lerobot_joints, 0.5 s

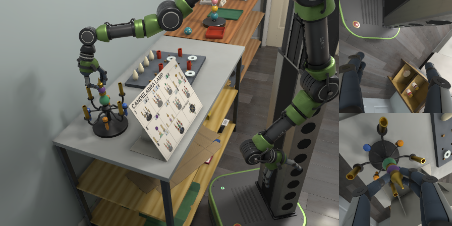R joints 3 46 43 18 -71 134, 726 -252 1039, -21 -16 -96, -75 -61 27, 18, tips 0 -18 145, 12 17 146, -12 17 146. L joints 1 -26 71 -1 -109 -1, 20 222 752, -39 0 -92, -92 0 39, 126, tips 0 75 145, 12 -74 147, -12 -74 147. Torso joints 809. Base. Camera 560 1006 1810, -9 -78 -62, -98 17 -7
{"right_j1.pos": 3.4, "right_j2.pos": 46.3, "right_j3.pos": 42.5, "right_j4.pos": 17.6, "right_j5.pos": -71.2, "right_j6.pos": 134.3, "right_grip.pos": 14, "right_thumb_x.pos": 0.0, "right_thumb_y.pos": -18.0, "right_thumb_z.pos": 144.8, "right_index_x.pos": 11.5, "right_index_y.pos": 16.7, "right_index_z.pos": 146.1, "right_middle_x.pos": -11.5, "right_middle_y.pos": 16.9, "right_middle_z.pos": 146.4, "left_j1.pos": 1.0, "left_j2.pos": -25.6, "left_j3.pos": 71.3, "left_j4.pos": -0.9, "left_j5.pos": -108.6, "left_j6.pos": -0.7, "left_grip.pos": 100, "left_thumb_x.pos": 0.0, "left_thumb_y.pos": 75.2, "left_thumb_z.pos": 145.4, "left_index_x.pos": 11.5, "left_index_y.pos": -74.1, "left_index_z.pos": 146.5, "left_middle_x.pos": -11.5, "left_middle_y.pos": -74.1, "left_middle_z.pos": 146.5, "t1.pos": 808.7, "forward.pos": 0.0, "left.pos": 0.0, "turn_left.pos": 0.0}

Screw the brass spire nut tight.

{"right_j1.pos": 3.0, "right_j2.pos": 45.2, "right_j3.pos": 44.6, "right_j4.pos": 5.7, "right_j5.pos": -65.2, "right_j6.pos": 166.3, "right_grip.pos": 2, "right_thumb_x.pos": 0.0, "right_thumb_y.pos": -0.7, "right_thumb_z.pos": 137.7, "right_index_x.pos": 11.5, "right_index_y.pos": 5.7, "right_index_z.pos": 141.6, "right_middle_x.pos": -11.5, "right_middle_y.pos": 4.3, "right_middle_z.pos": 142.0, "left_j1.pos": 1.0, "left_j2.pos": -25.5, "left_j3.pos": 71.2, "left_j4.pos": -0.9, "left_j5.pos": -108.6, "left_j6.pos": -0.8, "left_grip.pos": 100, "left_thumb_x.pos": 0.0, "left_thumb_y.pos": 75.2, "left_thumb_z.pos": 145.4, "left_index_x.pos": 11.5, "left_index_y.pos": -74.1, "left_index_z.pos": 146.5, "left_middle_x.pos": -11.5, "left_middle_y.pos": -74.1, "left_middle_z.pos": 146.5, "t1.pos": 808.8, "forward.pos": 0.0, "left.pos": 0.0, "turn_left.pos": 0.0}
